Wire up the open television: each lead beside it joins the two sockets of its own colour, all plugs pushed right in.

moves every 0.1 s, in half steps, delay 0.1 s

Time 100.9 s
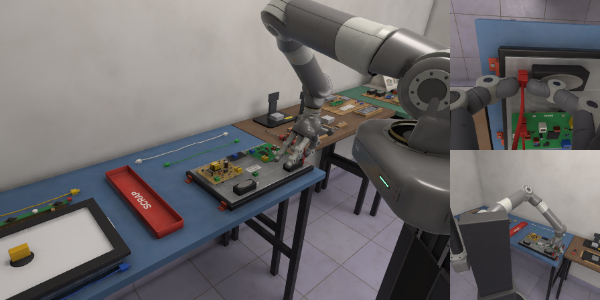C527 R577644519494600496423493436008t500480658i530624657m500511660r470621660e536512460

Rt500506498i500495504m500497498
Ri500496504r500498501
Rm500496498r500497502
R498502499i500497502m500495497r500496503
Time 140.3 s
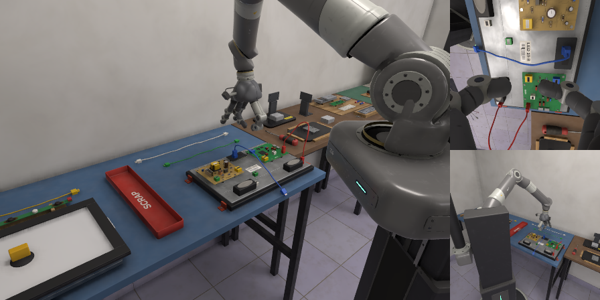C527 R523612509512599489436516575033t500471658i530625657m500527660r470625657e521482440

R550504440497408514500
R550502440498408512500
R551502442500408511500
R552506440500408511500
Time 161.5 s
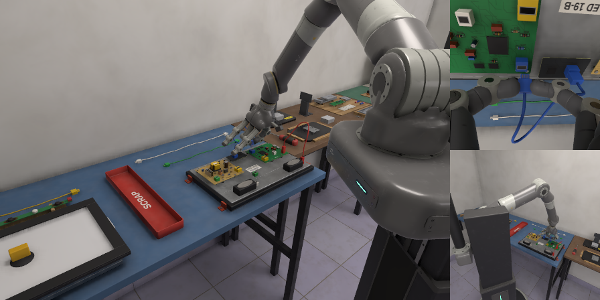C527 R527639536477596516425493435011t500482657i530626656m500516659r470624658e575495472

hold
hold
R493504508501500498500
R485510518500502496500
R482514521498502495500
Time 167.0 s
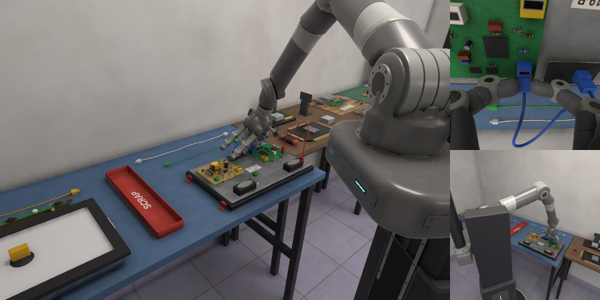C527 R526645538477596518425494434011t500481658i530626655m500516660r470626656e573500474

R501498503499500497500
R498498506
hold
hold
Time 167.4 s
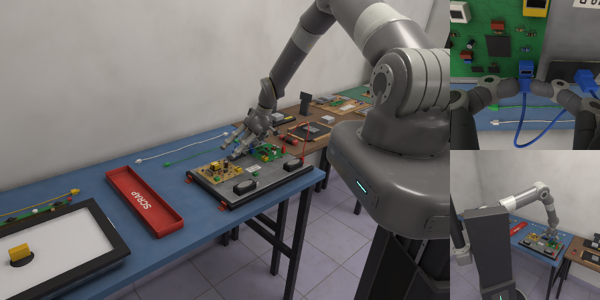C527 R526645539478596517425494435011t500482658i530626655m500516660r470626656e572500474

R503498497
R504498495
R504498495
R504500495
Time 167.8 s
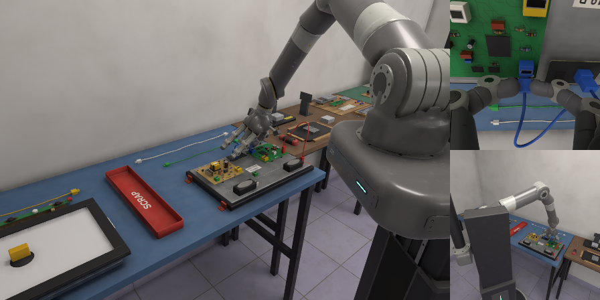C527 R527645538478596517425494435011t500482658i530626655m500516660r470626656e572500474

R505500493
R505500491
R505500493
hold
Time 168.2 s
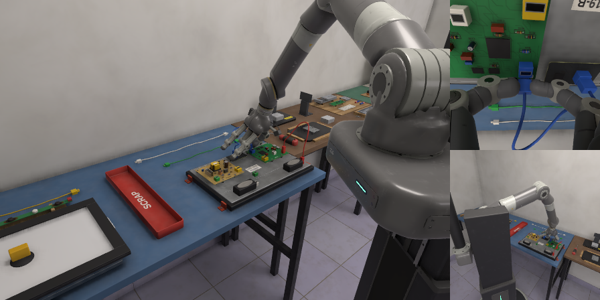C527 R527644538478596518425495435011t500482658i530626655m500516660r470626656e572499474

hold
hold
R505500493
hold
hold
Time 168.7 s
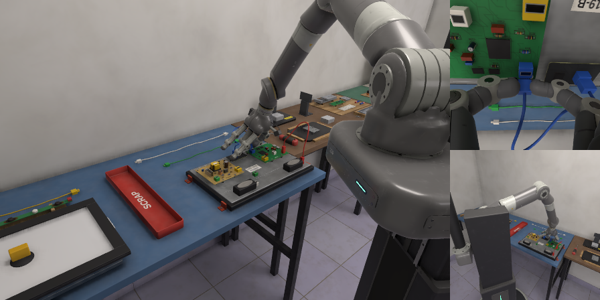C527 R527644538478596518425495435011t500482658i530626655m500516660r470626656e573499474

R501500496
R498498499
R497494501
R497488501
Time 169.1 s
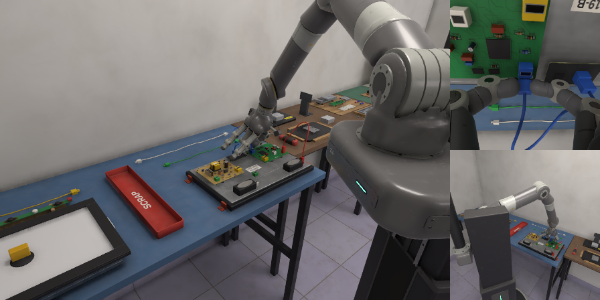C527 R527644538478596517425495435011t500482658i530626655m500516660r470626656e572499474

R501482498
R504482495501500503500
R507486492512500509500
R509492486520502514500
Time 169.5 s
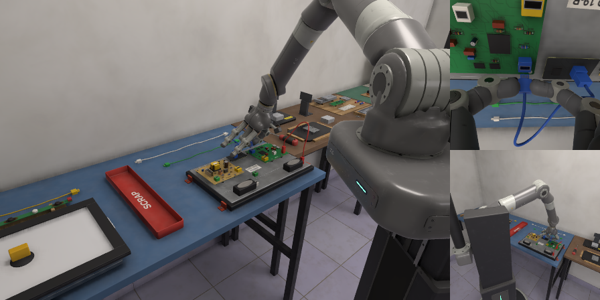C527 R527641538477596518425494435011t500482658i530626655m500516660r470626656e574497473

R506496489515502510500
hold
hold
hold
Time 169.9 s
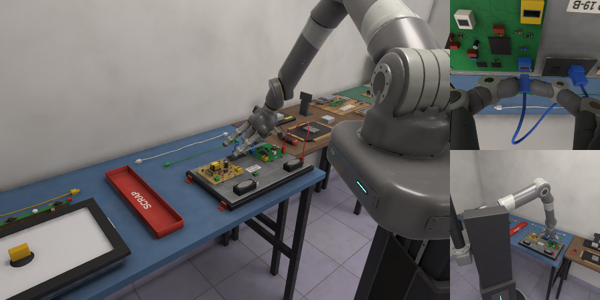C527 R528640536472592528424496435011t500482658i530626655m500516660r470626656e578494472

hold
R510506491510500508500
R514512486519500513500
R507510492514500509500
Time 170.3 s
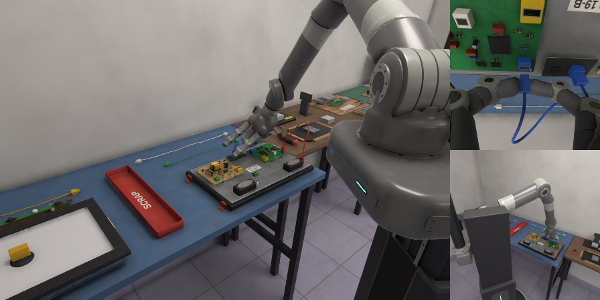C527 R529641536470591530424496435011t500482658i530626655m500516660r470626656e581494472

R497508501505500504500
R492508505
R493506506
R497504503
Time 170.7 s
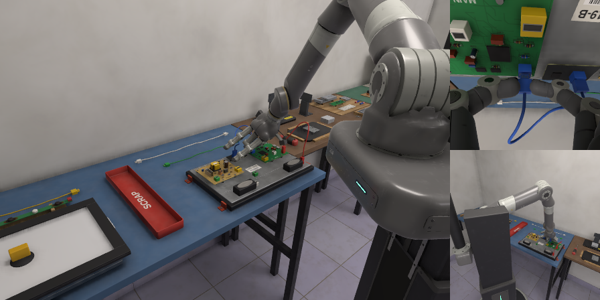C527 R529643535466587535424497435011t500482658i530626655m500516660r470626656e584497473

R498506499
R499506497
R501506496
R503508499
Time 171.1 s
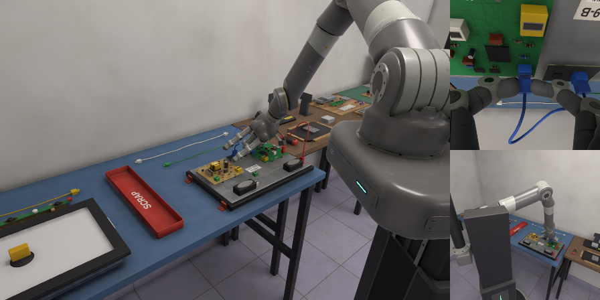C527 R528644536466587535424497435011t500482657i530626655m500516660r470626656e584498474

R502508501500500500500
R500508500
hold
R500510500
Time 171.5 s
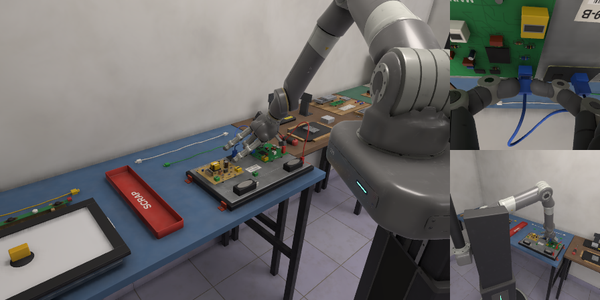C527 R529644536466587536425497434011t500482657i530626655m500516660r470626656e584498474

R500512500
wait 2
R501512498
R501514496
hold
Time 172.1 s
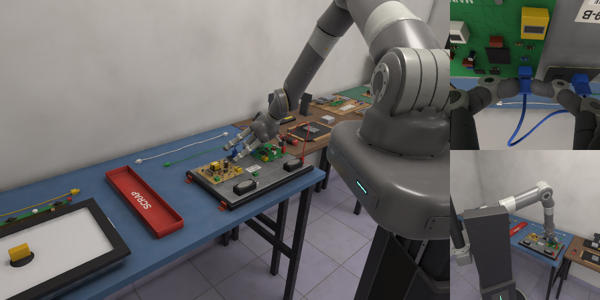C527 R529644536466587536425497434011t500482657i530626655m500516660r470626656e584498474

R501516496
R501518496
R501520496
R501522496
R501518496
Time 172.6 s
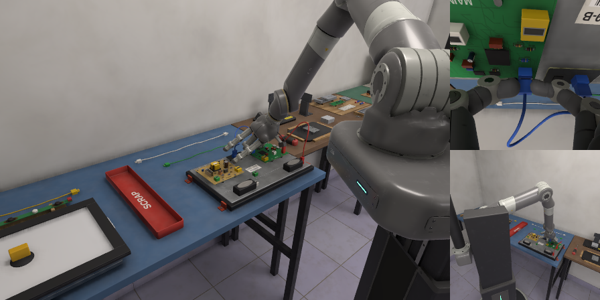C527 R529645536466587536425497434011t500482657i530626655m500516660r470626656e584499474

hold
hold
R501518496
R501520496
R501522496
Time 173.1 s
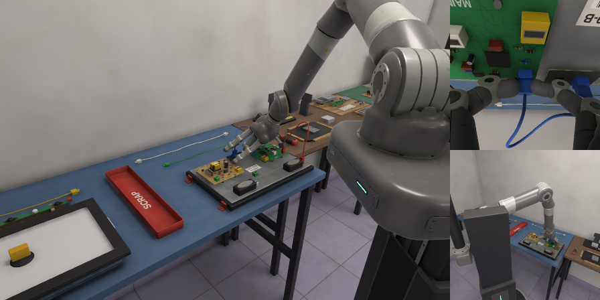C527 R529645536466587536425497434011t500482657i530626655m500516659r470626656e584499474

R501524496
hold
hold
R501510496t500515492m500475486
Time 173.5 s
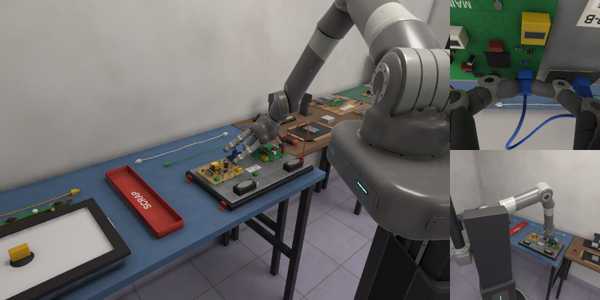C527 R529646536465587536425497434011t500482656i530626655m500517659r470626656e584500475

R501498498t500505497m500490496
R501496498t500499500m500499500
R501496498t500498500m500502500
R501496498t500497500m500503500
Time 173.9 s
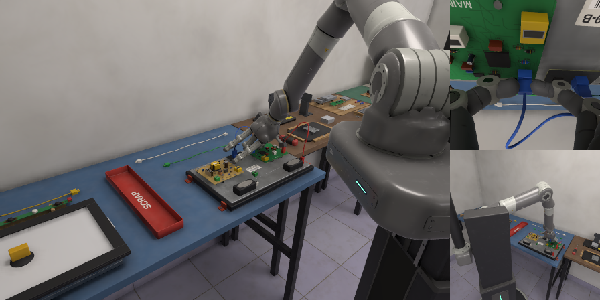C527 R529645535466587535424497435014t500480657i530626655m500517660r470626656e584499474

R501494498t500496500m500504500
R501494498t500490501i500499501m500509500
R503492497t500491500m500507500r500499501
R507484494t500494500
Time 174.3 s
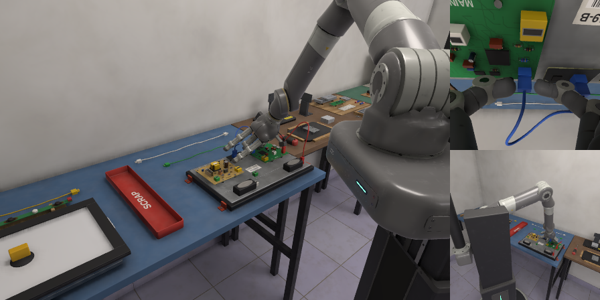C527 R529644535466587536424497435026t500475658i530626656m500524660r470626656e584498474

R511474489t500498500i500499501
R514466486
R514462484
R514466486
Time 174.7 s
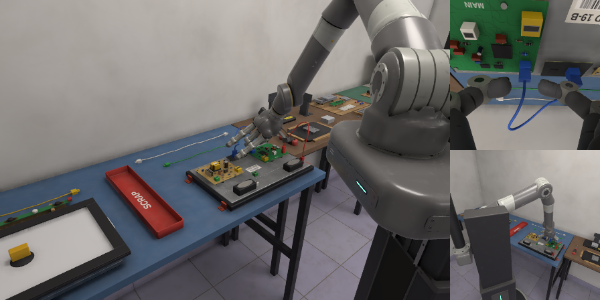C527 R531638533466587536424497435033t500471657i530625657m500527660r470625657e586492471

R511472487
R507484494
R503496499
hold
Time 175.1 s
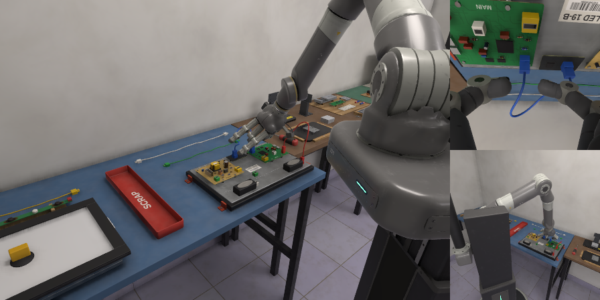C527 R533633530466587536424497435033t500471658i530625657m500527660r470625657e588487468

hold
R500470500499500497500t500501500
R498436499495498496500t500505499i500499501m500494498r500498502
R488406491490496492500t500503500i500499500m500497500r500501500
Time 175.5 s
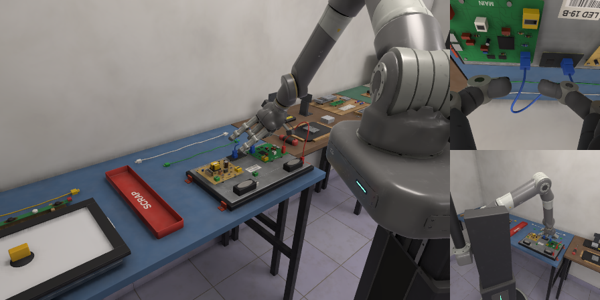C527 R533628531467588535425498434032t500471658i530625657m500527660r470625657e588485467

R475394480489496489500t500505498i500498502m500492497r500497503e458416440
R449404460488496487500t500500501i500501499m500501501r500500499e428420435
R423428437486496486500t500503499i500501499m500494498r500498502e416438439
R410456426486496486500t500499501i500503497m500503502r500502498
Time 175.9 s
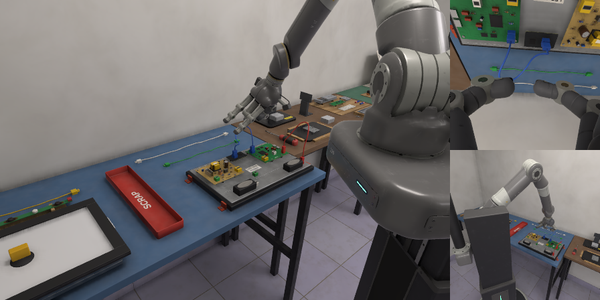C527 R526608524473593526426498432023t500475657i530622659m500521659r470622659e580468455

R404478419487496489500i500503497r500505496
R403490417489496489500r500504497
R403490417489496489500i500505496r500502498
R401490416489496489500m500501500
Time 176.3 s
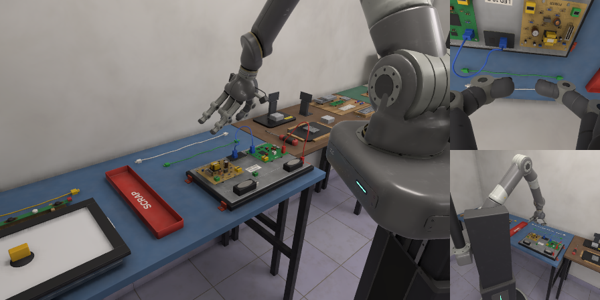C527 R505603506480596517428497430026t500474658i530622660m500523660r470625657e561462445

R403490417489496489500i500503497
R403490417489496489500r500502498
R403490417488496491500
R402490419488496491500
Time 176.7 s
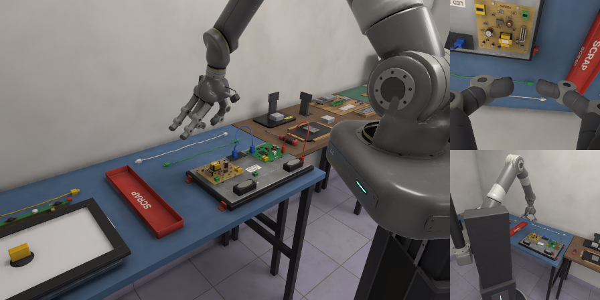C527 R483601488487599509430497429027t500474658i530625657m500524660r470622659e546461438

R406492420488496491500
R408492421488498491500
R413492425490498492500
R431494440492496493500
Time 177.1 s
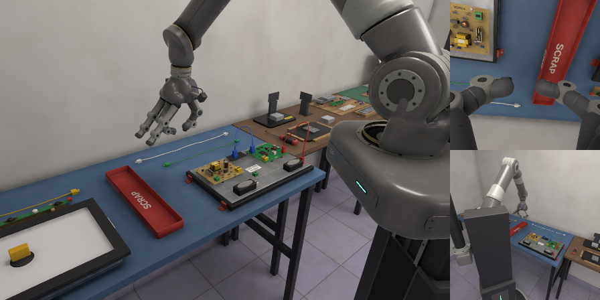C527 R462599470494600500431495428027t500474658i530625656m500524660r470622659e533465432

R451496458
R475498480496498499500
hold
R500500500
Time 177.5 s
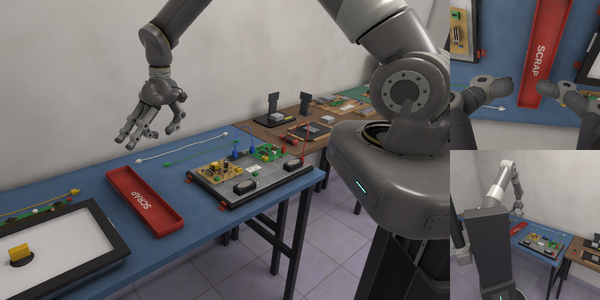C527 R453598463497600496432495426027t500474658i530625656m500524660r470622659e526469430

hold
B501500499
B508500494
B520500484
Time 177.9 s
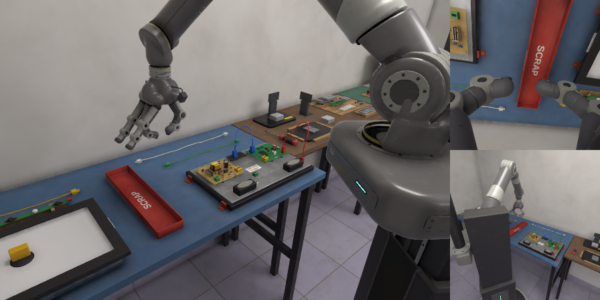C527 R453598463497600496432495427027t500474658i530625656m500524660r470622659e526469430

B535499474
R495502502 B547499467
B554499461
B558498456
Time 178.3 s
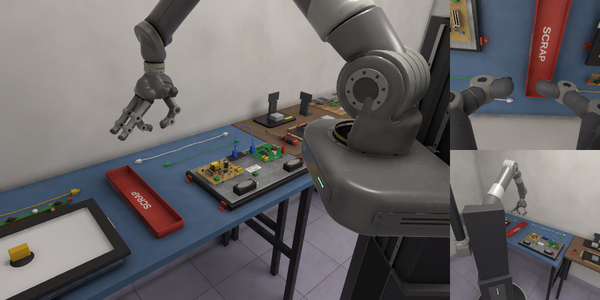C527 R444598476496600496426495433027t500474658i530625656m500524660r470622659e516469435

R502502501500502500500 B558498453
B554498457
R500500500 B545499463
B534499472
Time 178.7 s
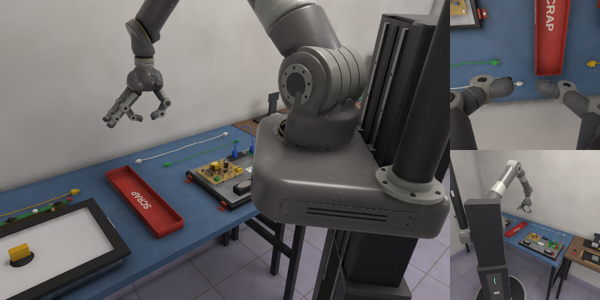C527 R433598496496600497417495445027t500474658i530625656m500524660r470622659e498469445

B521500482
R501498496
hold
hold
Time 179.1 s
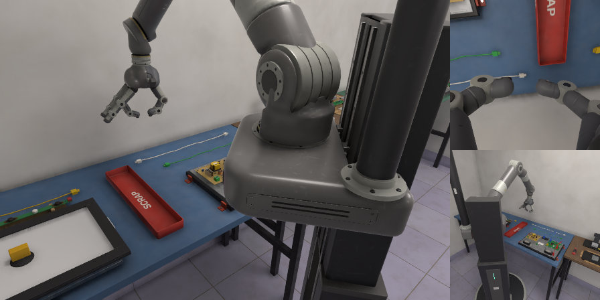C527 R430598501496600497415495448027t500474658i530625656m500524660r470622659e491469450

hold
R499502502
hold
hold
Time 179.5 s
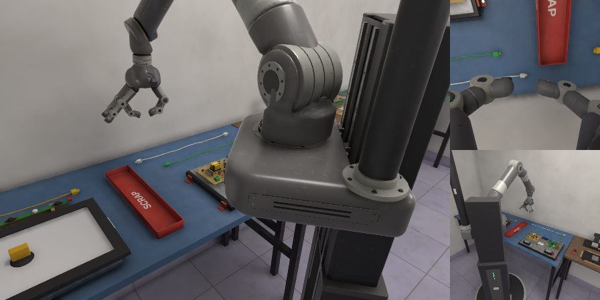C527 R431598501496600497414495449027t500474658i530625656m500524660r470622659e492469450

hold
hold
hold
R487524519
